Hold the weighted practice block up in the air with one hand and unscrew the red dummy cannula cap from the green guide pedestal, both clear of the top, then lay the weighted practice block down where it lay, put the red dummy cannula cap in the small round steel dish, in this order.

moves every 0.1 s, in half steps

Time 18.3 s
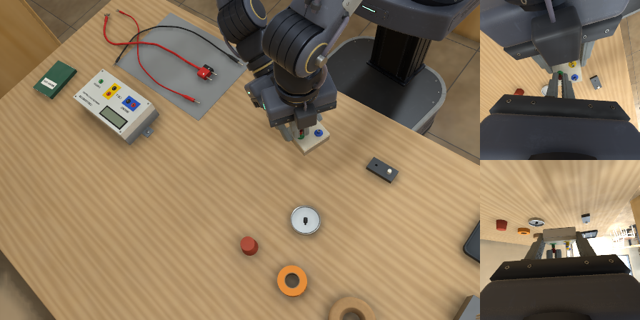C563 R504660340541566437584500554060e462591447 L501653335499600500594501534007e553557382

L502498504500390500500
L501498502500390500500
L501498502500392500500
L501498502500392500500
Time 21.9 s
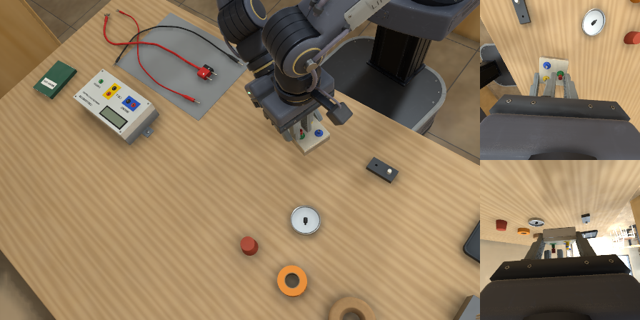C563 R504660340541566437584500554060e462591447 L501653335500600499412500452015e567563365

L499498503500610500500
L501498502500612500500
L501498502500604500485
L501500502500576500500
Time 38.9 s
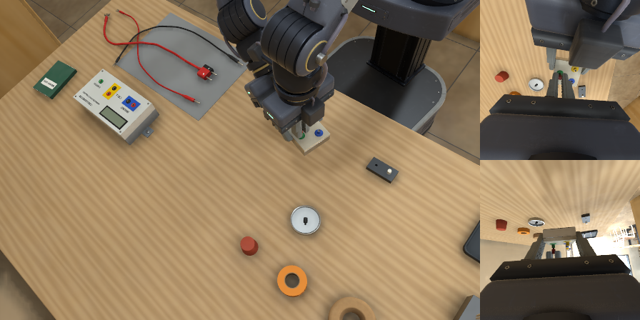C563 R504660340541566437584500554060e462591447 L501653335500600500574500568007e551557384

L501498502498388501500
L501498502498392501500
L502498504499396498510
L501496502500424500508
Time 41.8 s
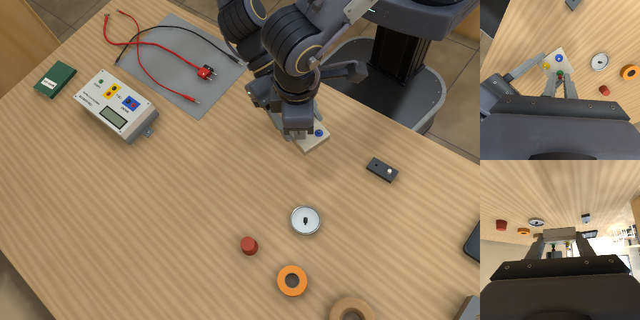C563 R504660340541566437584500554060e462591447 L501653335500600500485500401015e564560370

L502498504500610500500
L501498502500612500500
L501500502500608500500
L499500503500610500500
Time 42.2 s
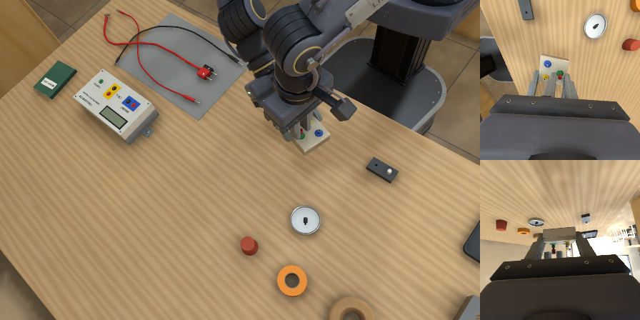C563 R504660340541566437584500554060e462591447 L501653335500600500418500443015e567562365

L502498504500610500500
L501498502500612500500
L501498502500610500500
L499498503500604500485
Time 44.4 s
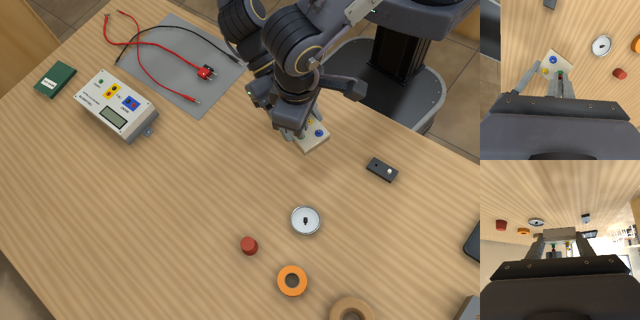C563 R504660340541566437584500554060e462591447 L501652335500600500458500409007e564561368

L500498504500388500500
L502498504500392500500
L501498502500392500500
L501496502500388500500
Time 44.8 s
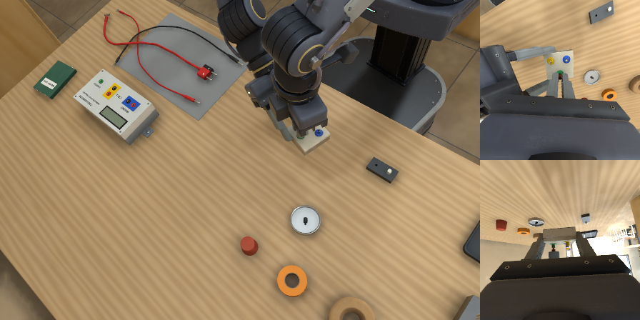C563 R504660340541566437584500554060e462591447 L501652335500600500547501412007e561559373

L501496502499390498500
L502498504499388498500
L500498504500392500500
L502498504500390500500
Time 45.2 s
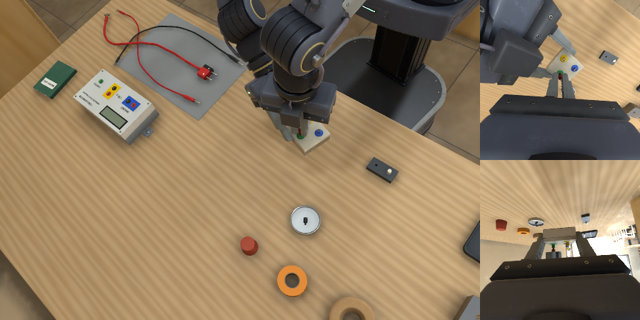C563 R504660340541566437584500554060e462591447 L501652335500600500593500464007e557558378

L501498502500390500500
L501496502500390500500
L501496502500388500500
L501498502500390500500
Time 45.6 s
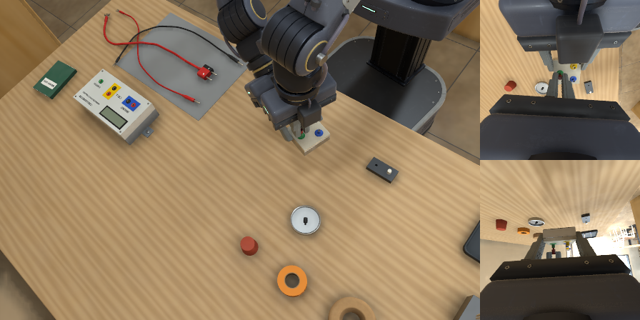C563 R504660340541566437584500554060e462591447 L501652335499600501585500552007e553557382

L501498502499388498500
L501496502499390498500
L501496502498388501500
L502496504498396501500
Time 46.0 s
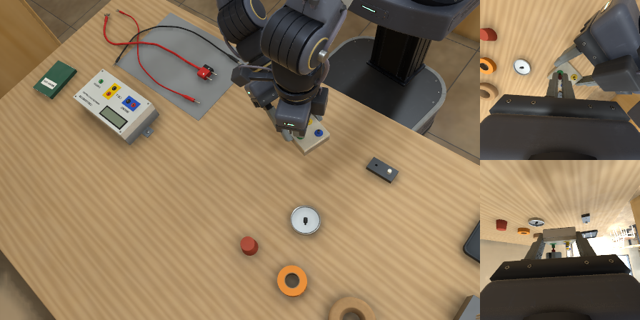C563 R503660340541566437584500554060e462591447 L501652335499600500520500598007e548557388

L502496504500426500500
L501496502500458500500
L501496502500480500500
L501498502
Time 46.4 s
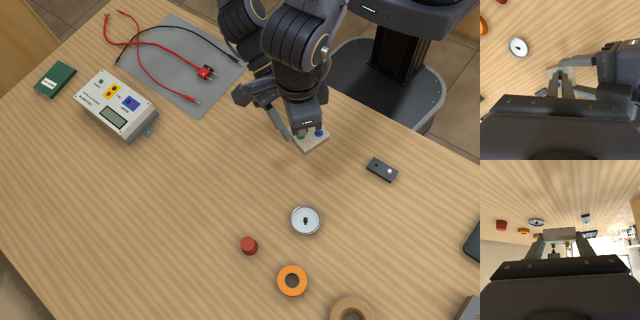C563 R504660340541566437584500554060e462591447 L501652335499600500482500598007e545558391

hold
hold
R501510502 L501490493499508498500
R501526502 L501482484498514496500
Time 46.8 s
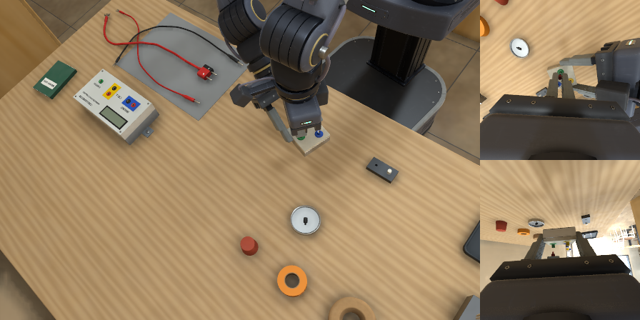C563 R504662340541566437584500554060e462591447 L501651334500600500485500599007e545558391

R501546502 L499488471497524495500
R501560502 L498500465496530493500
R501566502 L498506461495534491500
R501558502 L498508461495536491500
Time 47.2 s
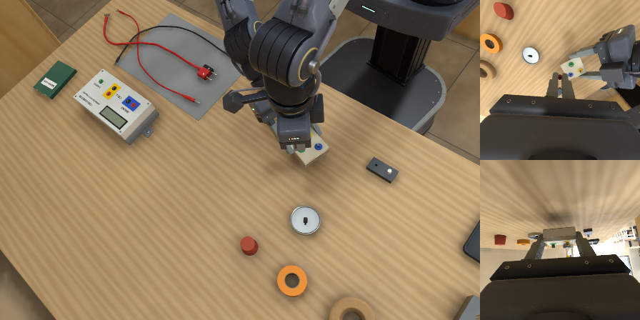C563 R504675339541566437584500554060e461599444 L500651326505600497507503600007e543562386

R502542504 L499508460496536493500
R500526504 L499508462496534493500
R499512503 L499508462496534493500
R499504503 L496510462495536491500
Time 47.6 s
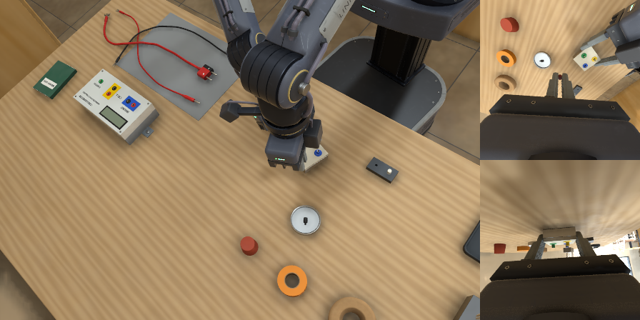C563 R503681340541566437584500554060e460605443 L500653318510599492533504594007e541567381

R501500502 L498512461495536491500
R501498502500500500500 L498510461496534493500
L496512462496534493500
L497514463495536491500
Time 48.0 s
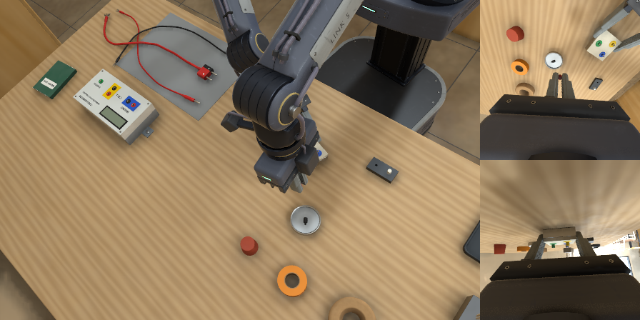C563 R503681340541566437584500554060e460605443 L499656309513598487557503582007e539574376

L498518465495534491500
L499520467496534493500
L498524470496536493500
L498530474496536493500
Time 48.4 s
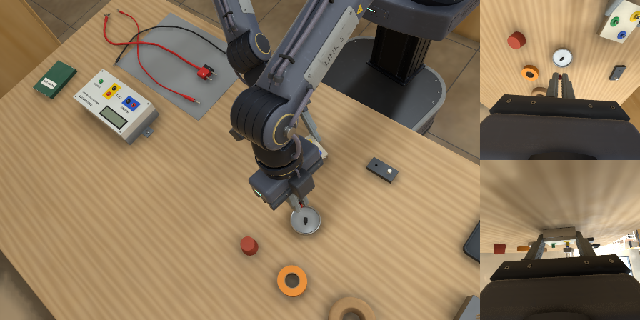C563 R503681340541566437584500554060e460605443 L498660302515597481574502567007e537580372

L498536483495530494500
L500540491495524496500
L501536497498514496500
L502526499
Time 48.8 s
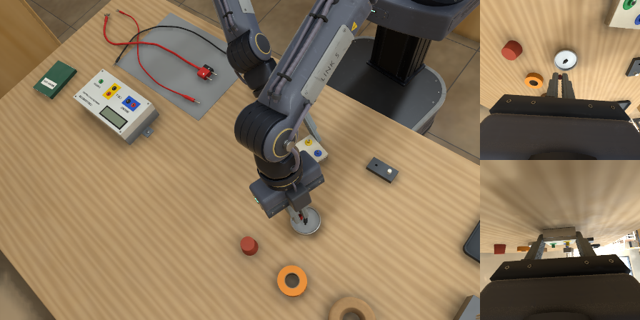C563 R503681340541566437584500554060e460605443 L498669299515596477585500553007e536584370

L501514502
L501506502
hold
hold
hold
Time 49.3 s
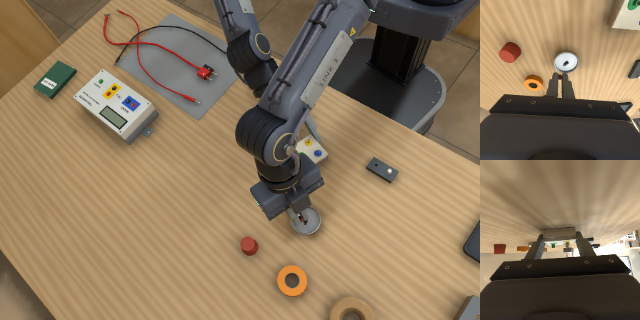C563 R503681340541566437584500554060e460605443 L498671299515596477585500553007e535585370

R503500501501500502514 L500502504
L500506504
L500514504
L500518504
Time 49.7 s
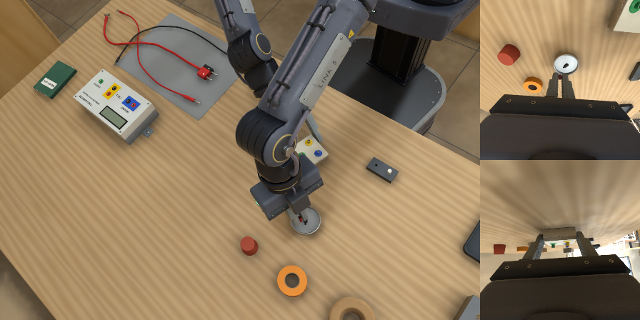C563 R504681340541566437584500554065e460605443 L498672299515596476585500553007e535586370

L500522504
R499494503 L500522504
R497478506 L500522504
R497458511500500500503 L499518503499500503500
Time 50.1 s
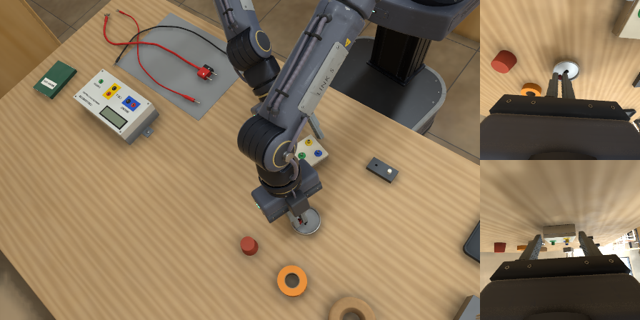C563 R503678340540566437584500554077e461603443 L497678300515596477585500553007e534589370

R493436517 L501512502
R492422524500500500511 L501506502
R490414532 L502504504
R491414539500500500514 L501504502
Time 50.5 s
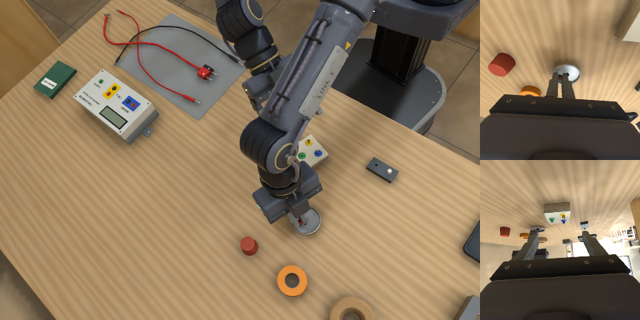C563 R501662346540566437584500554095e460591450 L497680300514596476585501553007e534589369

R492420545 L501502502
R491428548499500498509
R493440542
R496454531
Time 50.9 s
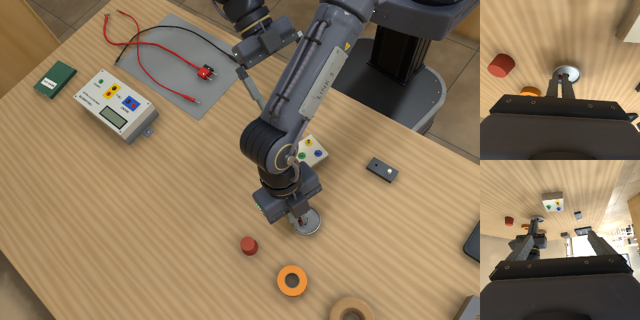C563 R499649354540566437585500553110e459581462 L497681300514596476585501553007e533590369

R500476518
hold
R501498502
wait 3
L503498501500500500510
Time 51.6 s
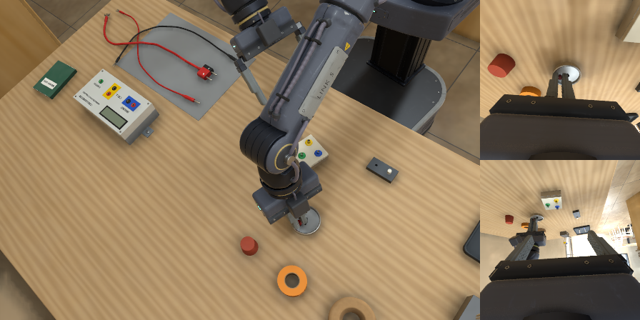C563 R499646356541566437584500554110e459579464 L497681300514596476585501553007e533590369

L503498501500500500506
L501498502
hold
L501488502
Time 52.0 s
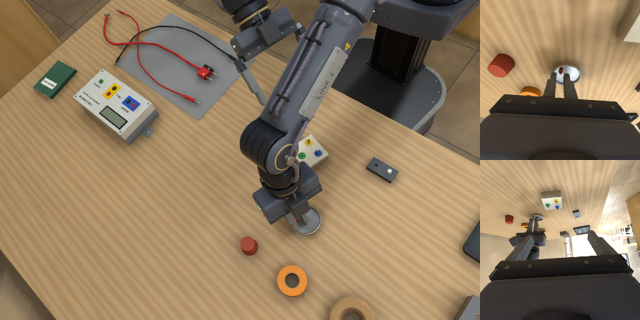C563 R499646356541566437584500554110e459579464 L497680300514596476585500553013e533590369

L503470501
L507446501500500500517
L513428503
L522416502500500500540
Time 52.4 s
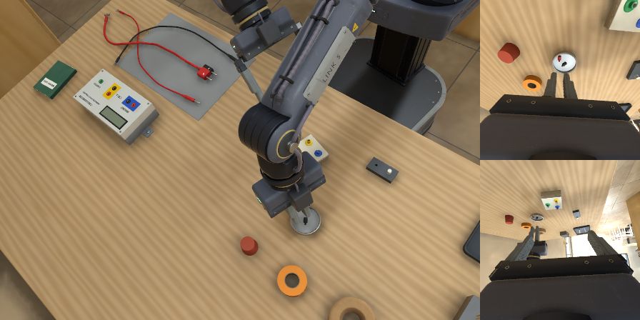C563 R499646356541566437584500554110e459579464 L499669300514596476585501553015e536584371

L527416500500500500540
L527424500500500500540
L522440502500500500533
L514460502
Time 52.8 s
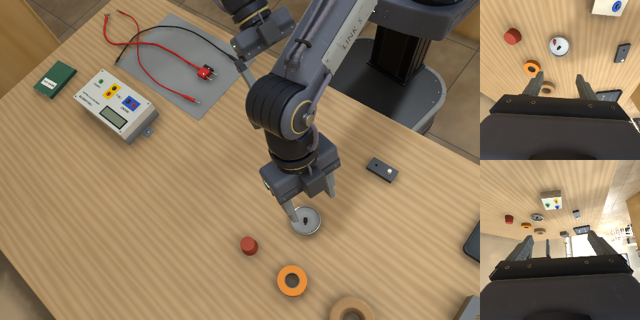C563 R499646356541566437584500554110e459579464 L504654300514596476585501553070e541574373

L509482500
L504494500
hold
hold
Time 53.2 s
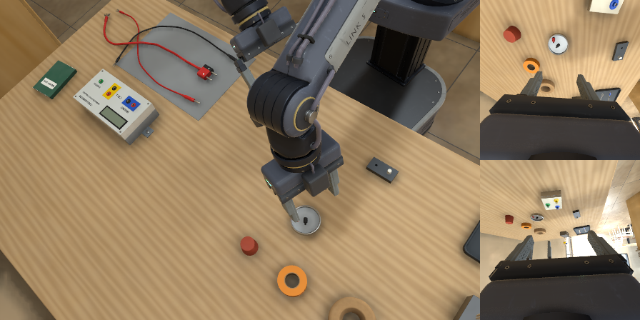C563 R499646356541566437584500554110e459579464 L505653300514596476585501553070e542573373

hold
hold
hold
hold
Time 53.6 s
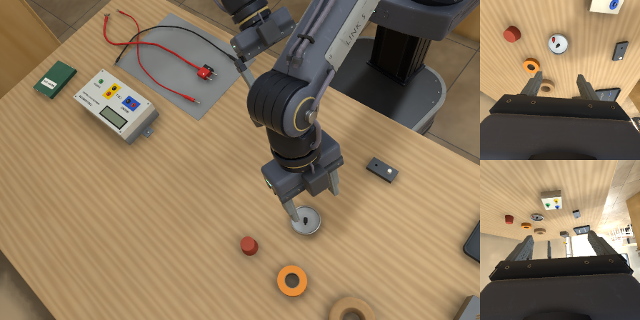C563 R499646356541566437584500554110e459579464 L505653300514596476585501553070e542573373

hold
hold
hold
hold
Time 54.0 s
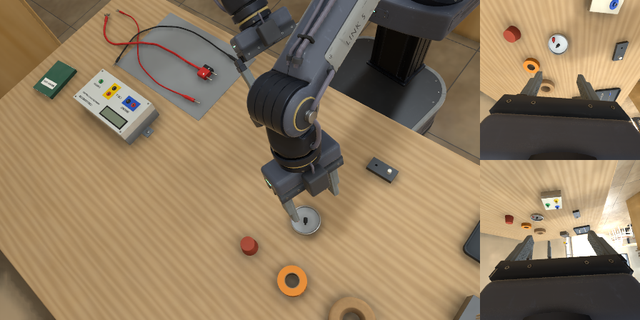C563 R499646356541566437584500554110e459579464 L505653300514596476585501553070e542573373

done
